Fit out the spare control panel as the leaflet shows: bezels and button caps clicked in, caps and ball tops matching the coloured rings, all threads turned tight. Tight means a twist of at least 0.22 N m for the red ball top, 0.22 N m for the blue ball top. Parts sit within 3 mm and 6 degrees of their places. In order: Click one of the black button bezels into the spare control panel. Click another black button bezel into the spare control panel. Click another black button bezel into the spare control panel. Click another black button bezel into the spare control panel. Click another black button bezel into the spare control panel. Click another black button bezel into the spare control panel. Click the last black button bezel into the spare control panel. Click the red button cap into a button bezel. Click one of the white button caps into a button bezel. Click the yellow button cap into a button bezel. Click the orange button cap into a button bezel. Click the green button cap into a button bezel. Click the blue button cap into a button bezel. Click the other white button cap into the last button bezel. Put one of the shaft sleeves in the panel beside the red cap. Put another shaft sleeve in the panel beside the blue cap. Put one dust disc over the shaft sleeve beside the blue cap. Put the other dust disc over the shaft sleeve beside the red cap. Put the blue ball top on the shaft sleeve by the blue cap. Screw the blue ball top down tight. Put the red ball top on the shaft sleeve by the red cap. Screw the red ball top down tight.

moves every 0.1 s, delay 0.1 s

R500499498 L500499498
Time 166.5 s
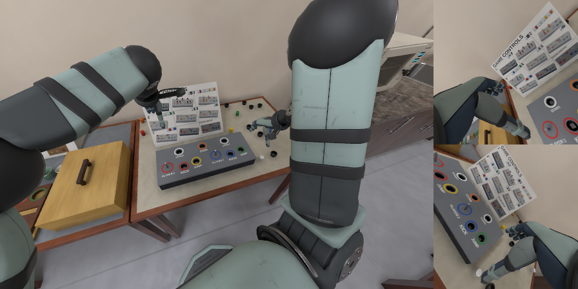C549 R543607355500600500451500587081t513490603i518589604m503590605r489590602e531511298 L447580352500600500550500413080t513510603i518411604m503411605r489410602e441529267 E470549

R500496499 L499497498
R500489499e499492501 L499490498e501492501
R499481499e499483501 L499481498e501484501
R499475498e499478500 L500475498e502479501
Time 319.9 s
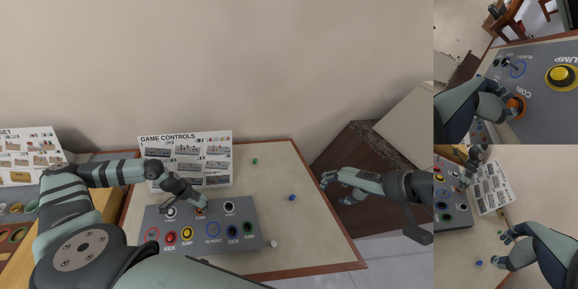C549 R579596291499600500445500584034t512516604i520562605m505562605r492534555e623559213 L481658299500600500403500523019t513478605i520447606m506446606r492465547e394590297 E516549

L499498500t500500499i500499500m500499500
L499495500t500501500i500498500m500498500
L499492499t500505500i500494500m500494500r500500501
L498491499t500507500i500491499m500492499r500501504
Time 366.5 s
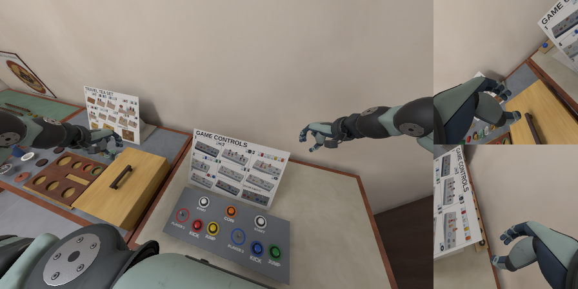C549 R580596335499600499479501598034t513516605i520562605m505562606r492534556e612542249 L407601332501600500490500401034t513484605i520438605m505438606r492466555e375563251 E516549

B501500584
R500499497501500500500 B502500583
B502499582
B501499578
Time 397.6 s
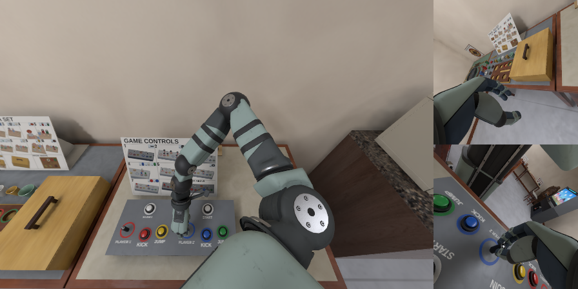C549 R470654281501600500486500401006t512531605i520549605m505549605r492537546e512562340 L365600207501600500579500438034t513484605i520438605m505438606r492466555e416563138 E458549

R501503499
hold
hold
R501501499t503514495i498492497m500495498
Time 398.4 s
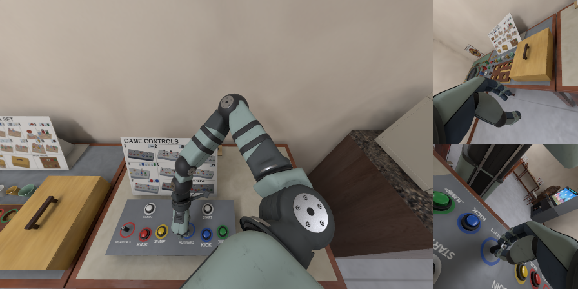C549 R470656281501600500486500401009t512529605i520551605m505550605r492537546e512563340 L365600207501600501579500438034t513484605i520438605m505438606r492466555e416563138 E458549

R502483502i500501500m500501500
R503470509500504500500t500499500i500502500m500503500
R505461518500509500500t501493500i500507500m500506500r500499502
R508458529500512500500t501490500i500510499m500510499r500498505
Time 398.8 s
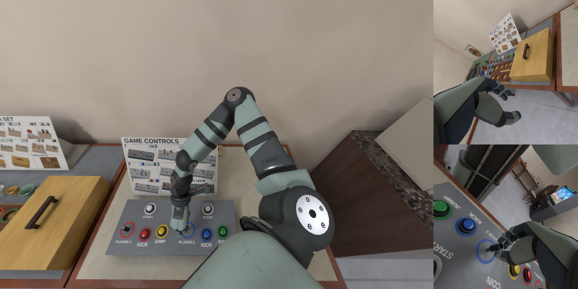C549 R471645285500600500480500402014t512527605i520554605m505554605r492536547e520555340 L365600207501600501579500438034t513484605i520438605m505438606r492466555e417563138 E458549

R511460536500514500500t501488500i500512500m500511500r500498506e552482502
R511462539500514500500t500489500i500511500m500511500r500498505
R510464541500514500500t500489500i500510501m500510501r500499504
R510465543500514500500t500489500i500511500m500510500
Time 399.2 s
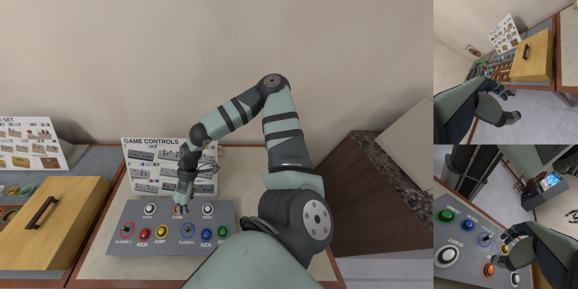C549 R474628301500600500461499408041t512514605i520568605m505567605r492534553e541549340 L365600207501600501579500438034t513484605i520438605m505438606r492466555e416563138 E458549

R511466543500515500500t500490500m500508500r500500502
R511468544500515500500
R512470545500514499500i499500500
R512472547500514499500i500499500
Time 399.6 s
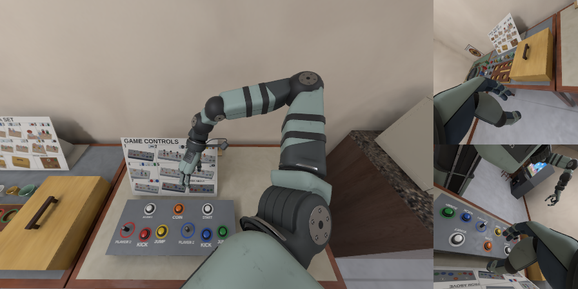C549 R479615320500600499442499419058t512504605i520576605m505575605r492534555e556547336 L365600207501600501579500438034t513484605i520438605m505438606r492466555e416563138 E458549

R512474547500514500500i500499500
R512477549501514500500
R513480550501514499500e504497497
R513485552500514499500
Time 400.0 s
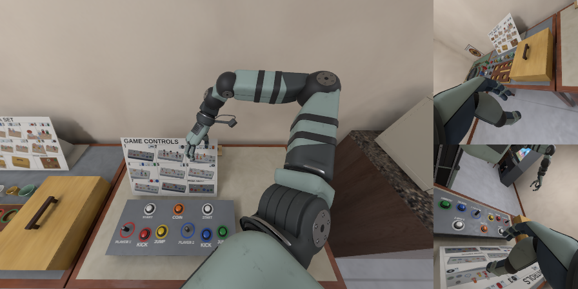C549 R484605341500600499426499432059t512504605i520575605m505575605r492534555e561545334 L365600207501600501579500438034t513484605i520438605m505438606r492466555e416563138 E458549

R513490552500514500500
R513497552501514500500
R514505553501515500500
R514515551501515499500
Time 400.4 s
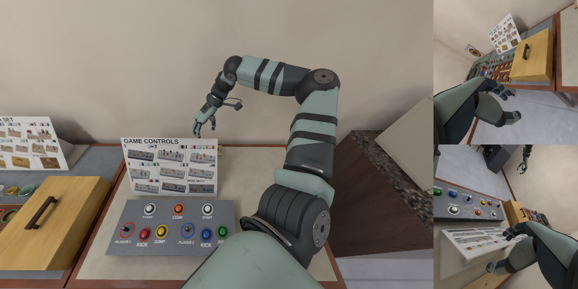C549 R489603363500600499414499450059t512504605i520575605m505575605r492534555e559544334 L365600207501600501579500438034t513484605i520438605m505438606r492466555e416563138 E458549

R512524546500514499500
R511534541500514500500
R510540535501515500500
R509546529501515500500
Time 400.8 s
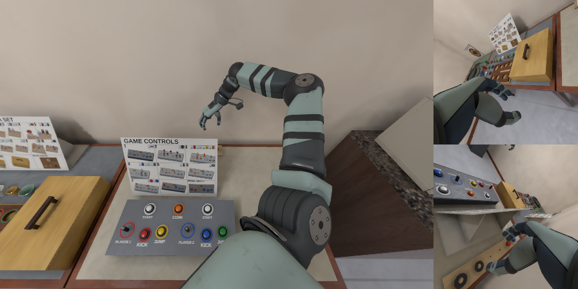C549 R494614379500600499406500466059t512504605i520575605m505575605r492534555e555548337 L365600207501600500579500438034t513484605i520438605m505438606r492466555e416563138 E458549

R507549523501515500500
R505552517501514501500
R504554513501515501500
R503554510501515500500
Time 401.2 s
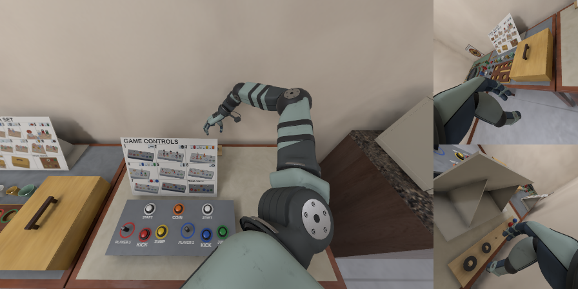C549 R497639390501600499401500489059t512504605i520575605m505575605r492534555e555563341 L365600207501600500579500438034t513484605i520438605m505438606r492466555e416563138 E458549

R503554507500515500500e500533504
R502553504500514501500
R501550502501513501500
R499539500501510501500
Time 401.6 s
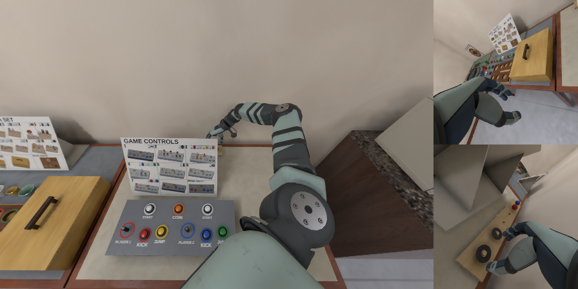C549 R498661392501600499400501510059t512504605i520575605m505575605r492534555e554575342 L365600207501600500579500438034t513484605i520438605m505438606r492466555e416563137 E458549

R500528499501508500500
R500514498
R500504498
R500500499500500501500
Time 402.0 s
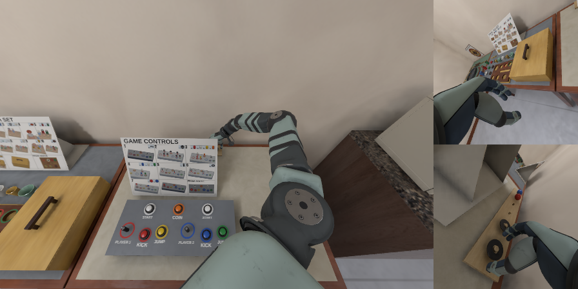C549 R498669392501600500401501517059t512504605i520575605m505575605r492534555e553580342 L365600207501600500579500438034t513484605i520438605m505438606r492466555e416563138 E458549

hold
hold
hold
hold
R500498499
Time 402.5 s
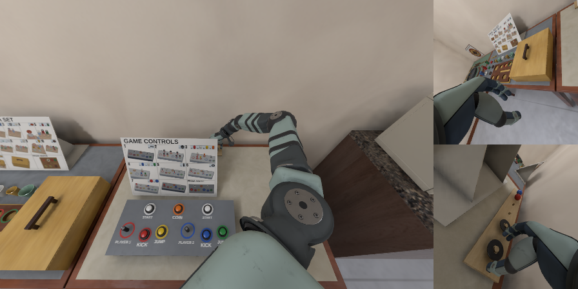C549 R498669392500600500401500517059t512504605i520575605m505575605r492534555e553580342 L365600207501600500579500438034t513484605i520438605m505438606r492466555e416563138 E458549

R500498498
hold
hold
hold
R501504500t500502500i500497500m500497500
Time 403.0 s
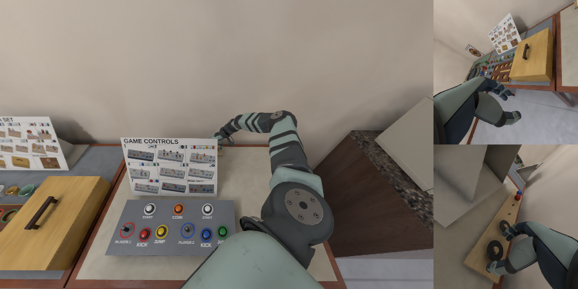C549 R498669392500600500401500517059t512504605i520575605m505575605r492534555e553580342 L365600207501600500579500438034t513484605i520438605m505438606r492466555e416563138 E458549

R502508500t500501500i500498500m500499500
R502509499t500506500i500496500m500497499r500500499
R501507499t500501500i500498500m500498500r500500501
R500504499t500501500i500498500r500500501
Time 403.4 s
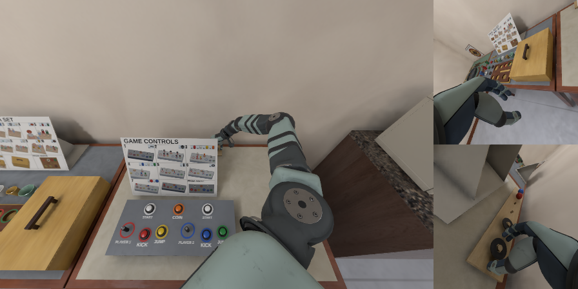C549 R498672392500600500401500517053t512507605i520571605m505572605r492534555e552581342 L365600207501600500579500438034t513484605i520438605m505438606r492466555e416563138 E458549

Rt500507500i500496500m500495500r500500499
Rt500501500i500501500m501500500r500501500
Ri500501500m500501500r500501500
Rt500500499i500498500m500498500r500500501
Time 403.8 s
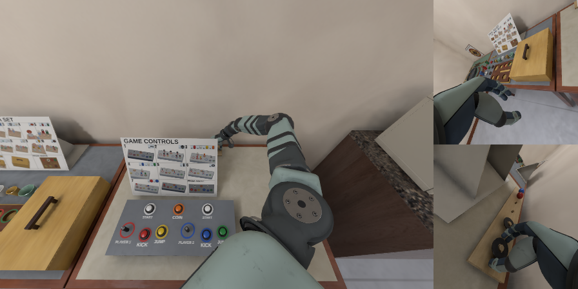C549 R498673392500600500401500517048t512510605i520570605m505570605r492534555e552582342 L365600207501600500579500438034t513484605i520438605m505438606r492466555e416563138 E458549

Rt500504500i500493500m500494500
Rt500508500i500490500m500490500
Rt500505500i500495500m500495500
Rt500504500i500495500m500495500
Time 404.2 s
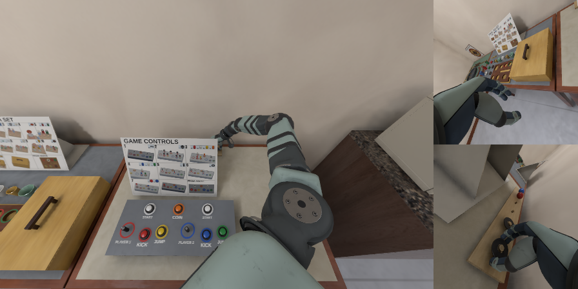C549 R498673392500600500401500517037t512513605i520562605m505563606r492534556e552582342 L365600207501600500579500438034t513484605i520438605m505438606r492466555e416563138 E458549

Ri500499500m500499500r500500499
Rt500506499m500498499r500500497
hold
Rt501507499i499497499m500496499
Ri499496499r500500498
hold
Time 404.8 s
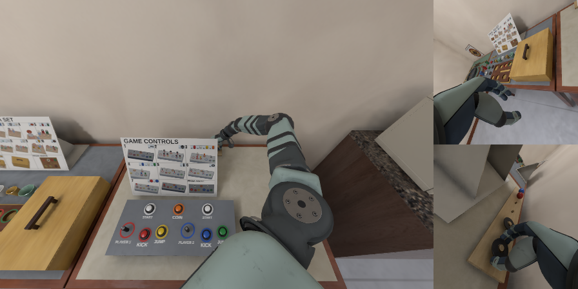C549 R498673392500600500401500517036t513514604i520563605m505563605r492534553e552582342 L365600207501600500579500438034t513484605i520438605m505438606r492466555e416563138 E458549

hold
R500499499t500506499i500497500r500501498
R499498499
R499497499
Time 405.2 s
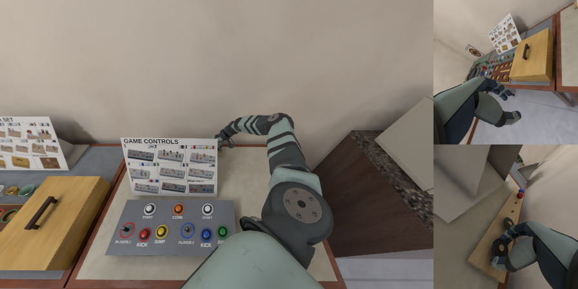C549 R498673392500600500401500517036t513514604i520562605m505563605r492535551e552582342 L365600207501600500579500438034t513484605i520438605m505438606r492466555e416563138 E458549

R500494499
R501487499500499500500
R501478499500498500500
R501464498500495500500
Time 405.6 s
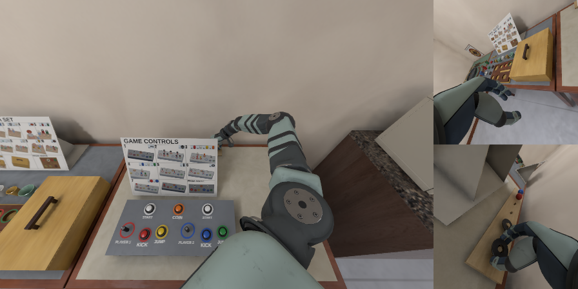C549 R498669392500600500401500516036t513514604i520562605m505563605r492535550e553579342 L365600207501600500579500438034t513484605i520438605m505438606r492466555e416563138 E458549

R500451497500492500500
R499445495500491500500
R499445493500491500500e507477496
R498446491500491500500
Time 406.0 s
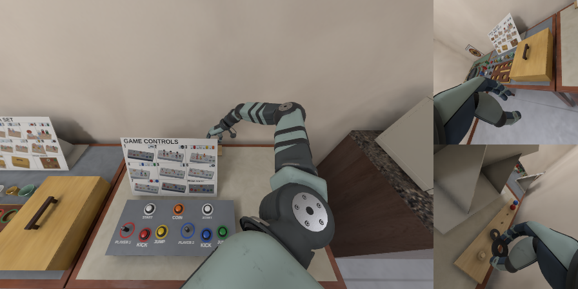C549 R497652391500600500400500507036t513514604i520562605m505563605r492535550e557570341 L365600207501600500579500438034t513484605i520438605m505438606r492466555e416563138 E458549

R498446489499491500500
R497448485499491499500
R495449481500490499500
R494451476500490500500
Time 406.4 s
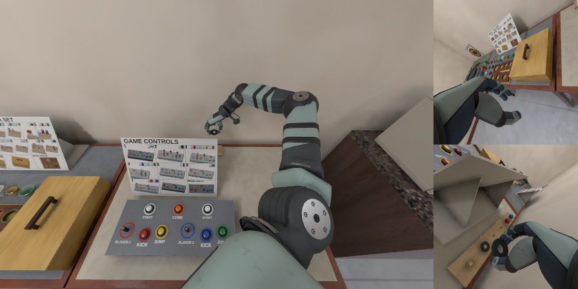C549 R495627386500600500400500492036t513514604i520562605m505563605r492535550e560558338 L365600207501600500579500438034t513484605i520438605m505438606r492466555e416563138 E458549

R493453471500491500500
R492459464499491500500
R491466459499491500500
R490475454500491500500
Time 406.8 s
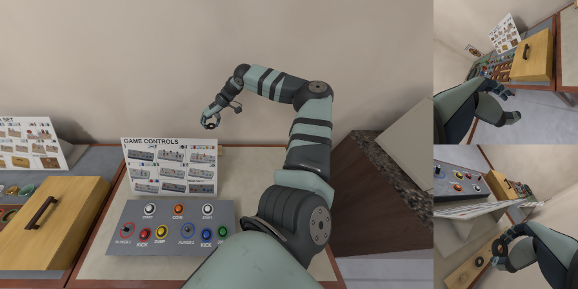C549 R492609373500600499402500478036t513514604i520562605m505563605r492535550e564551335 L365600207501600500579500438034t513484605i520438605m505438606r492466555e416563138 E458549

R489483451500491500500e511500495
R488493448499491500500e508503497
R488501448499491500500t499506499r500500499e506505499
R489507448500490500500e504506500
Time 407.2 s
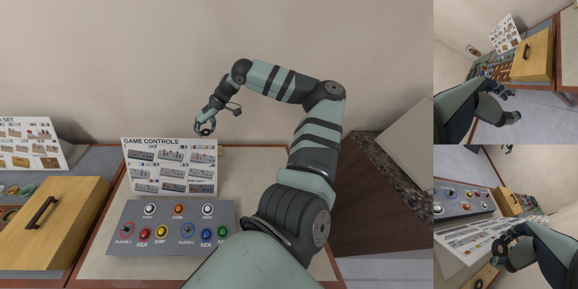C549 R487603355500600500406500467036t513514604i520562605m505563605r492535550e567551333 L365600207501600500579500438034t513484605i520438605m505438606r492466555e416563138 E458549

R489513449500490500500
R489517450499491500500
R490520450499491500500
R490523452500491501500
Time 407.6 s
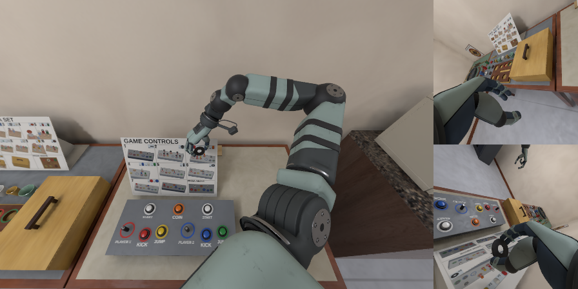C549 R481609331500600499412500453036t512514604i520562605m505563605r492535549e567553334 L365600207501600500579500438034t513484605i520438605m505438606r492466555e416563138 E458549

R491526453500491501500
R491528454499491500500
R491530455499491500500
R492531457500491501500
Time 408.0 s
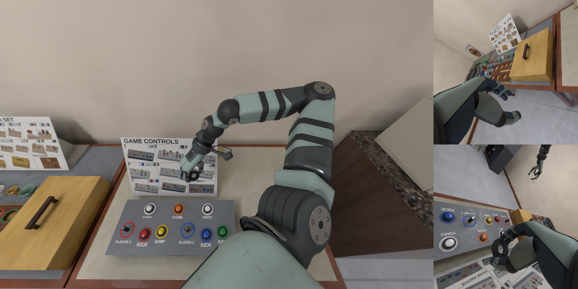C549 R476620311501600499419500442036t512514604i520562605m505563605r492535549e558552337 L365600207501600500579500438034t513484605i520438605m505438606r492466555e416563138 E458549

R492532458500491501500
R493533459500491500500e458510512
R493535460500491500500
R493535463499491501500
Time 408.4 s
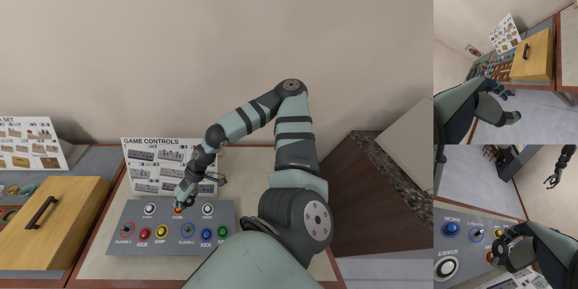C549 R473634293501600500427500432036t512514604i520562605m505563605r492535549e541556342 L365600207501600500579500438034t513484605i520438605m505438606r492466555e416563138 E458549

R494534468499492501500t501506500
R497529477500493501500
R499522485500495501500
R500512493
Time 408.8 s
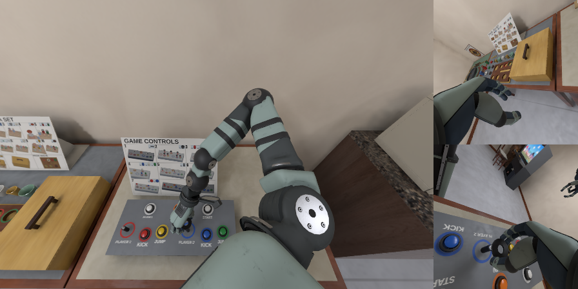C549 R471648281501600500435500424036t512514605i520562605m505563605r492535549e527564343 L365601207501600500579500438034t513484605i520438605m505438606r492466555e416563138 E458549

hold
R502500500
hold
hold
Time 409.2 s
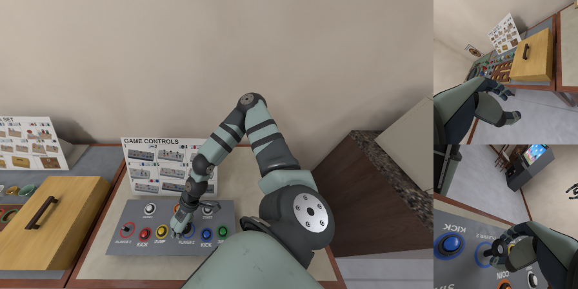C549 R470650280500600499436500423036t512514605i520562605m505563605r492535549e526565343 L365600207501600501579500438034t513484605i520438605m505438606r492466555e416563138 E458549

hold
R501500501
R502500501
hold
hold
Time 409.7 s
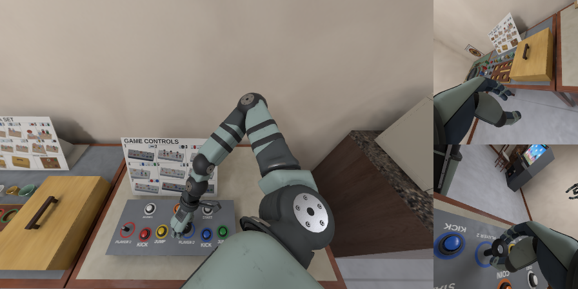C549 R470650280500600499436499423036t512514605i520562605m505563605r492535549e526565343 L365600207501600501579500438034t513484605i520438605m505438606r492466555e416563138 E458549

hold
R501502500
R501504499
R501506499
R501508500
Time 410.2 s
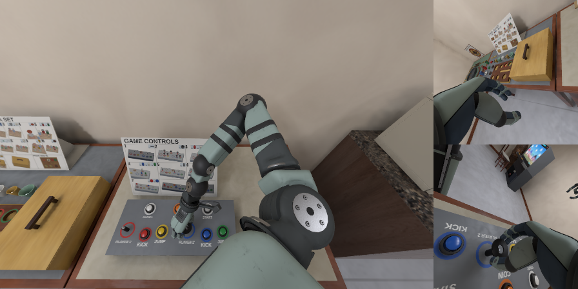C549 R470652280500600499436500423036t512514605i520562605m505563605r492535549e525566343 L365600207501600501579500438034t513484605i520438605m505438606r492466555e416563138 E458549

R501508500
R501506500
R501503500
hold
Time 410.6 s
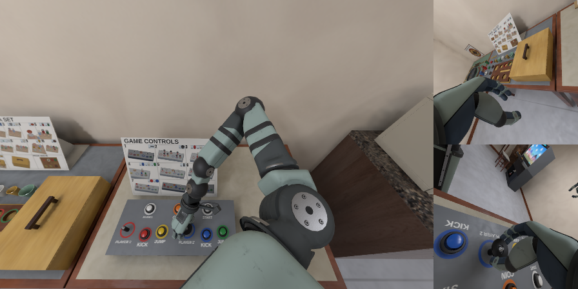C549 R470654280500600499436500423036t512514605i520562605m505563605r492535549e525568343 L365600207501600501579500438034t513484605i520438605m505438606r492466555e416563138 E458549

hold
hold
R502504500
R502508500
R501511500
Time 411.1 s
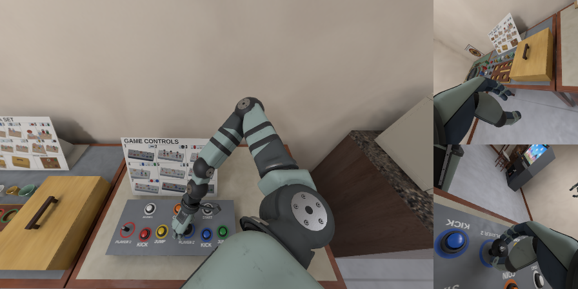C549 R470656280500600499436500423036t512514605i520562605m505563605r492535549e524569344 L365600207501600501579500438034t513484605i520438605m505438606r492466555e416563138 E458549

R501511500
R501510499
R502508500
R501505500
